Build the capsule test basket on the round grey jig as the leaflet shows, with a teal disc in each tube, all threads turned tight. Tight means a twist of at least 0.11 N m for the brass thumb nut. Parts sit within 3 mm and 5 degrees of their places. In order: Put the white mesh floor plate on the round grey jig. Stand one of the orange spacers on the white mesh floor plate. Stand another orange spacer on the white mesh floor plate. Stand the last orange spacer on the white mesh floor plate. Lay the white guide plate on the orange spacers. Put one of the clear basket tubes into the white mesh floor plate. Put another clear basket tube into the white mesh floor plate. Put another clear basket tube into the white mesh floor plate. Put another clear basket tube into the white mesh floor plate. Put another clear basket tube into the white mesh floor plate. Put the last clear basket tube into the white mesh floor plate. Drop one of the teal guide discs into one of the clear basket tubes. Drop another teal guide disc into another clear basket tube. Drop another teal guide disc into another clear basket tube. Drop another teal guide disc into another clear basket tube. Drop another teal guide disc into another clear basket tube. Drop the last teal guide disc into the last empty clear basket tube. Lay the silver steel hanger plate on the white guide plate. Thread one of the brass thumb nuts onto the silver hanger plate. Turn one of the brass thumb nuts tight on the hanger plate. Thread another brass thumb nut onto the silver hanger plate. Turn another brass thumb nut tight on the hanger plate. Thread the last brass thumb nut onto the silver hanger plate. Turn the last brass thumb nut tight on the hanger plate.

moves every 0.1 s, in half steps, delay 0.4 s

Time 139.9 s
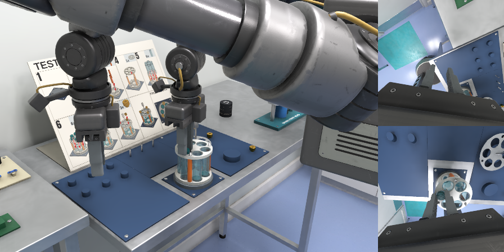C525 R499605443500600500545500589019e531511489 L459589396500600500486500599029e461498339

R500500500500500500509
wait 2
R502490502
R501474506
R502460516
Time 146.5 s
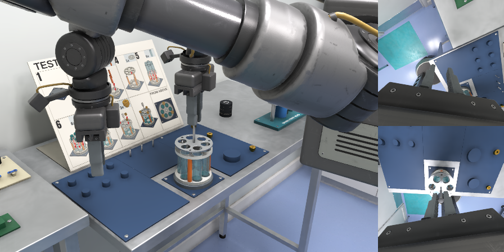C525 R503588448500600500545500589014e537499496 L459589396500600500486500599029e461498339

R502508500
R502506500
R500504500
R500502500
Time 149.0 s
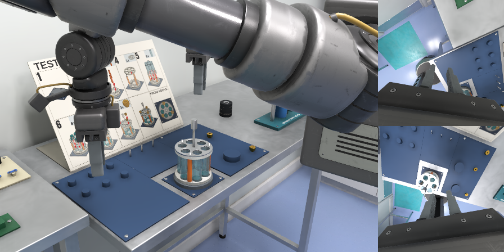C525 R508576467500600500516500599027e550485509 L459589396500600500486500599029e461498339

R517566571500462500500
R516570566500462500500
R516574564500460500500e510542535
R515576560500462500500e508540531
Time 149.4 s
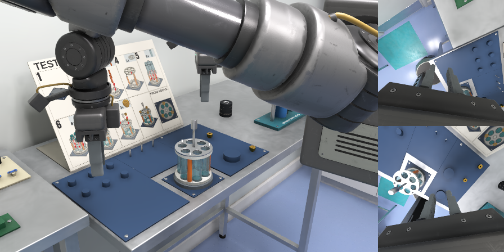C525 R511588482500600500489500599030e554492521 L459589396500600500486500599029e461498339

R513578554500462500500
R512576546502464502500
R508564535502470502500
R507548527500478500500e505546521
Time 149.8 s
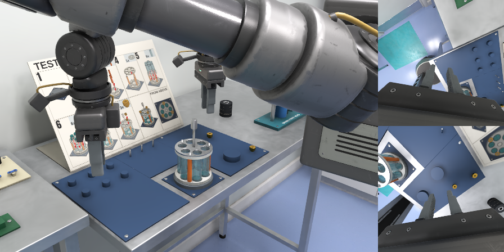C525 R514602496500600500463500593030e556501528 L459589396500600500486500599029e461498339

R504532517500486500500e506542519
R503520508500492500500
R502508502
hold
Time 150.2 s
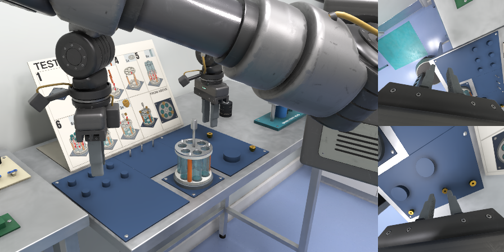C525 R516615504500600500444500583030e557508532 L459589396500600500486500599029e461498339

hold
hold
hold
R500512502
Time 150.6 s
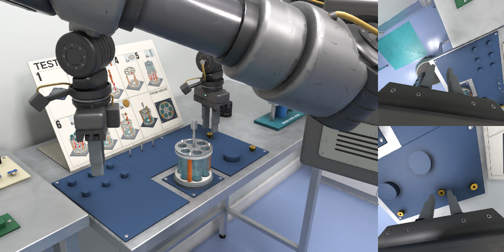C525 R517620506500600500439500579030e557514534 L459589396500600500486500599029e461498339

R500522502
R500528502
R498522502
R500514500
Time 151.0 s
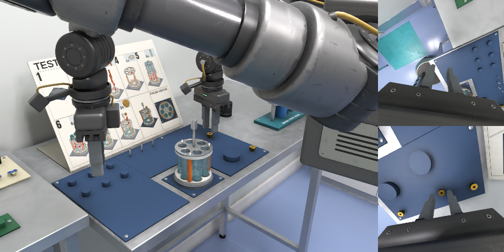C525 R517620506500600500439500579030e557514534 L459589396500600500486500599029e461498339

hold
hold
R500500500500498502482
R500500500
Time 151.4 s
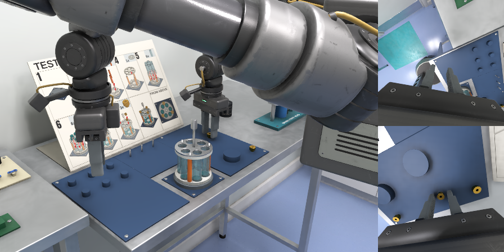C525 R517625506500600500439500579030e556518534 L459589396500600500486500599029e461498339

R500500500500500500500
hold
hold
hold
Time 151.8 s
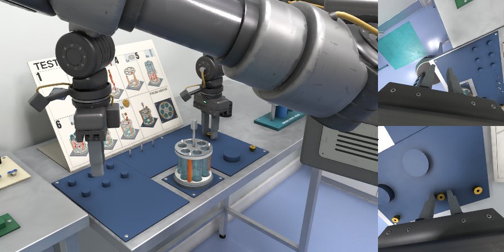C525 R517625506500600500438500579022e557518535 L459589396500600500486500599029e461498339

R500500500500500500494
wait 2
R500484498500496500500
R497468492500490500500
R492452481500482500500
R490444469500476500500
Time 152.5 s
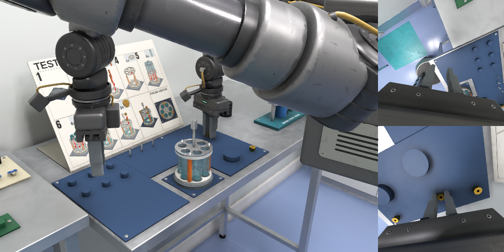C525 R516625506500600500438500579017e556518534 L459589396500600500486500599029e461498339

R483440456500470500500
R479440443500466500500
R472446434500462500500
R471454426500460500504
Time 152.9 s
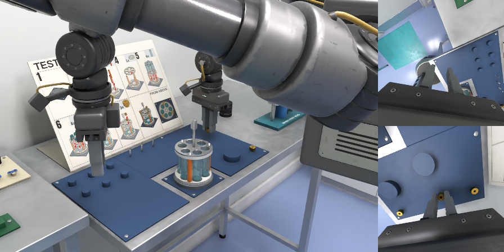C525 R515617503500600500430500572017e556511532 L459589396500600500486500599029e461498340

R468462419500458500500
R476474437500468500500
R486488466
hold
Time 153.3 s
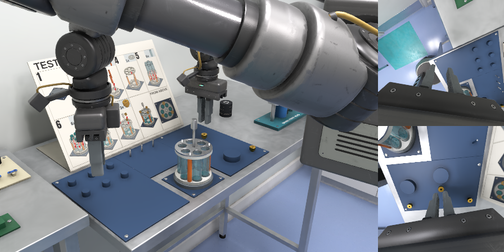C525 R510606490500600500414500551012e551503523 L459589396500600500486500599029e461498340

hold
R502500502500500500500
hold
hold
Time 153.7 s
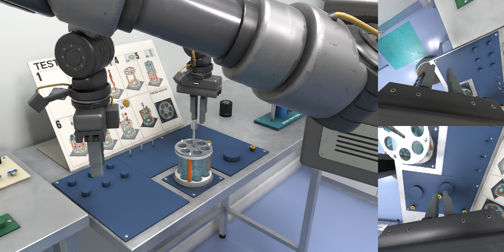C525 R507602481500600500408500539012e547501517 L459589396500600500486500599029e461498339

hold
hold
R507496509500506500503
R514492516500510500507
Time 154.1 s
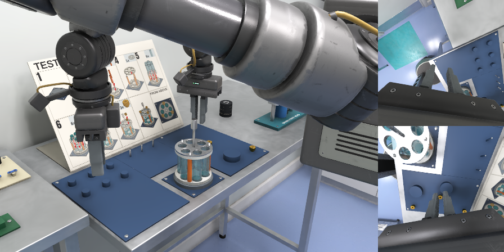C525 R507602482500600500408500538012e547501517 L459589396500600500486500599029e461498340

R521502525500516500500
R524520531500522500506
R528544536500528500500
R528560534500530500504
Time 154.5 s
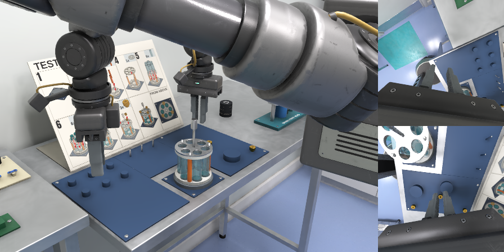C525 R508602483500600500409500542019e548500518 L459589396500600500486500599029e461498339

R523564527500526500500
R516560520500522500500
R511548511500516500500
R507532507500510500500
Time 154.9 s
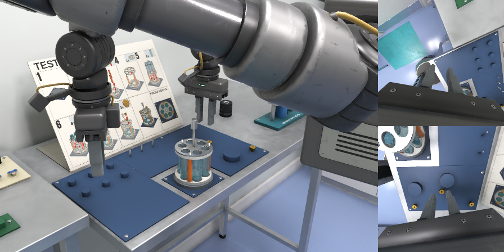C525 R513607489500600500416500555029e550503523 L459589396500600500486500599029e461498339

R504516502
R500506502500502500503
hold
hold
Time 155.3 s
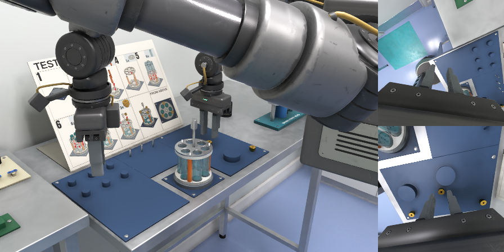C525 R516619492500600500425500566029e551514528 L459589396500600500486500599029e461498339

hold
hold
hold
R500510498
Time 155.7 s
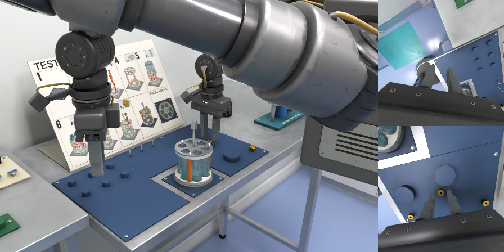C525 R516620493500600500426500567032e551515528 L459589396500600500486500599029e461498339

R498520498
R498526498
R500522500
R500514500500500502500
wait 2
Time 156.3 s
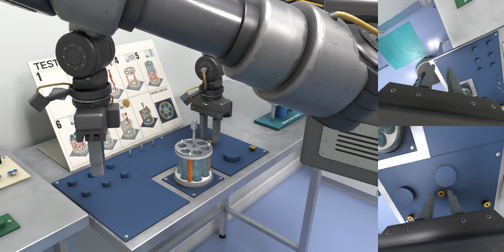C525 R515622492500600500426500567032e550517528 L459589396500600500486500599029e461498339

R502500500500500500480
hold
hold
hold
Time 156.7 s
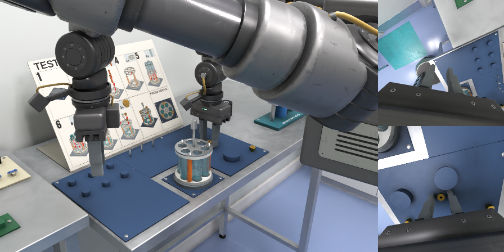C525 R515625492499600500426500567032e550519528 L459589396500600500486500599029e461498339

hold
hold
R500500500500500500494
hold
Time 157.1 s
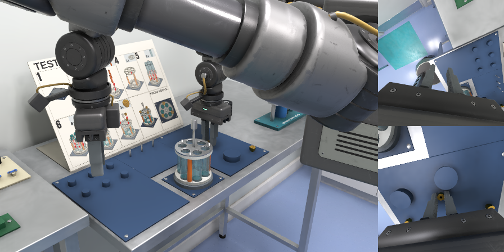C525 R516625492499600500426500567017e550519528 L459589396500600500486500599029e461498339

hold
R498484498500496500500
R497468494500490500500
R492452485500482500500e498456486
R487444474500476500500e493448475
R481436461500470500500
R476432451500466500500
R471436442500462500500
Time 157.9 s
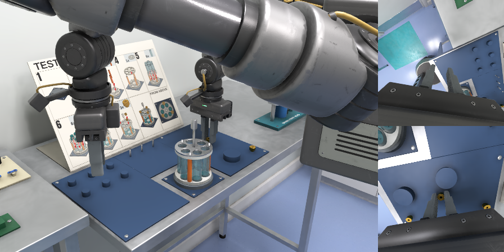C525 R515621492499600500423500563017e550517528 L459589396500600500486500599029e461498339

R467446438500462498500
R464454429500462498500
R461462425500462500500
R461476423500460502500
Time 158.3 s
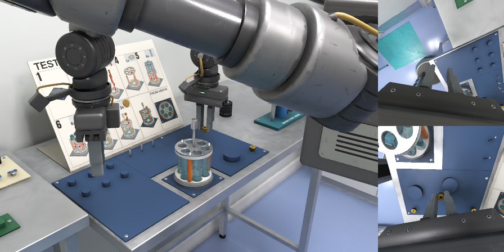C525 R511608484499600500411499546017e548506522 L459589396500600500486500599029e461498339

R461488427498462502500
R467498438498468500500
R474504448500474500500
R482506464500482500500
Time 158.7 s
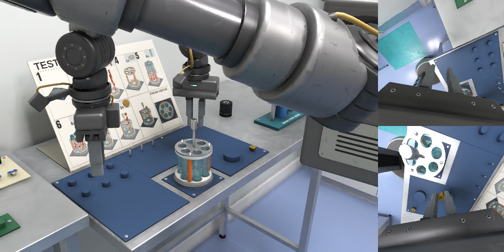C525 R503599467500600500401500517017e541499506 L459589396500600500486500599029e461498340

R489506476500488500500
R493504489
R498502498500498502500
hold
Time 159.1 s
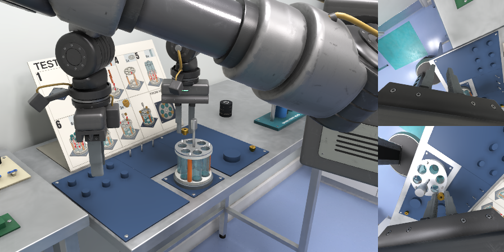C525 R497599457500600500400500499017e537499497 L459589396500600500486500599029e461498339

hold
hold
R500502500
R500504500500500498500
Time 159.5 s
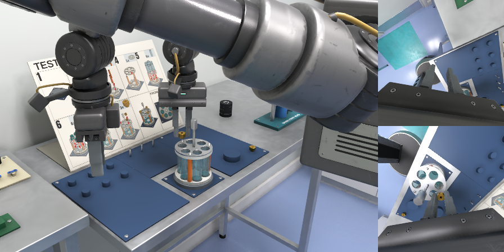C525 R496600455500600500400500495017e536500493 L459589396500600500486500599029e461498339

R500506500
R500506500
R500508500
R502506500500506500490
R500504500500544500500
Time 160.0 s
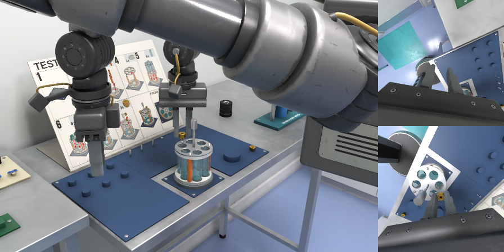C525 R496601455500600499400500495017e535500493 L459589396500600500486500599029e461498339

R500502500500588500500
R500502502500612500500e497522512
R500502500500618500500
R500502500500618500500
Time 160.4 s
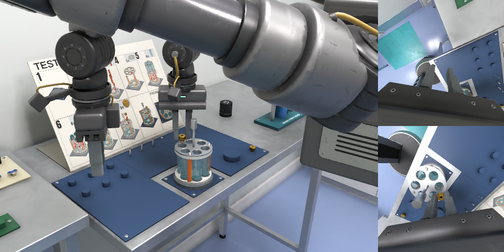C525 R496602455500600500400500499017e535502494 L459589396500600500486500599029e461498339

R500502500500618500500
R500502502500618498500
R500502500500618500500e497520508
R500502500500620500500e498508502
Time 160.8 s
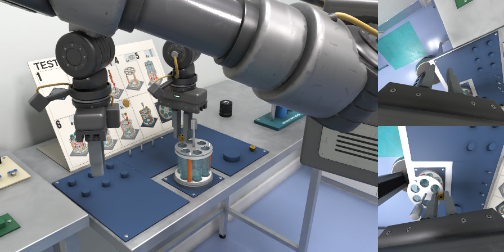C525 R496602455500600500426500567017e534507496 L459589396500600500486500599029e461498339

R500502500500618500500
R500502500500616500500e500502500
R500502500500618500500e500502500
R500502500500618500500e500496498
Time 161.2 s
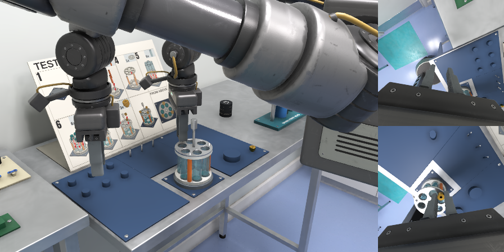C525 R496602455500600500498500600017e534510498 L459589396500600500486500599029e461498339

R500502500500618500500e500504502
R500502500500616500500e500500500
R500502500500618500500e500500500
R500502500500618500500e500498500
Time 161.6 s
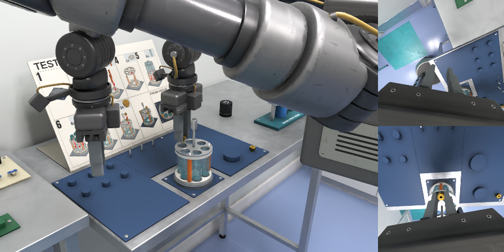C525 R496602455500600500563500577017e534511498 L459589396500600500486500599029e461498339

R500502500500618500500e500500500
R500502502500618500500e500500500
R500502502500618500500e500500500
R500502502500618500500e500504502
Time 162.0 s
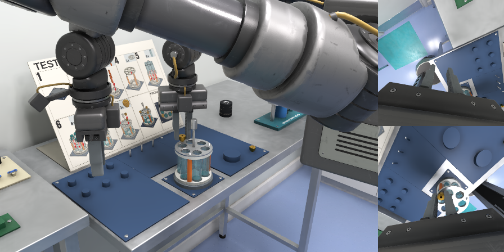C525 R496602455500600500600500507017e534511498 L459589396500600500486500599029e461498339

R500502502500618500500e500502500
R500502502500618500500
R500502502500610500500e498516504
R500502502500572500500
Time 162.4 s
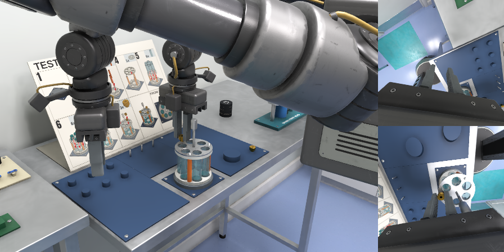C525 R496602455500600500574500432017e534511498 L459589396500600500486500599029e461498340

R500502502500532500500
hold
hold
R500502502500498500510
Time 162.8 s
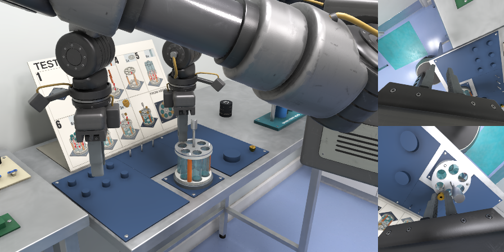C525 R496602455500600500503500400017e534512499 L459589396500600500486500599029e461498339

R500502502500498500507
hold
R500500500500500500500
R500498500500492500500
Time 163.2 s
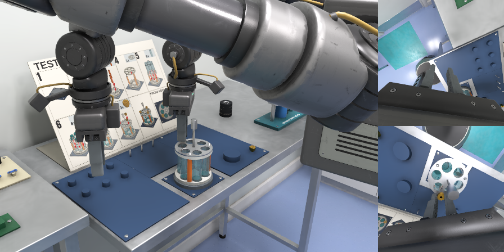C525 R496602455500600500489500401017e533513499 L459589396500600500486500599029e461498339

R500498500500454500500
R500500500500412500500
R500500500500386500500e503472490
R500500500500382500500
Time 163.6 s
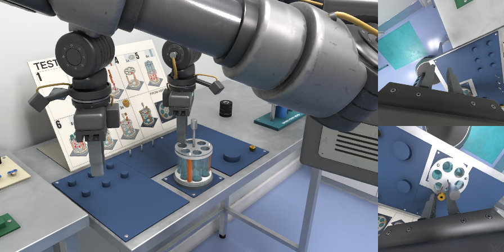C525 R496602455500600500489500401024e533513499 L459589396500600500486500599029e461498339

R500500500500380500500
R502500498500382500500e504470486
R502498500500382500500
R500498500500380502500
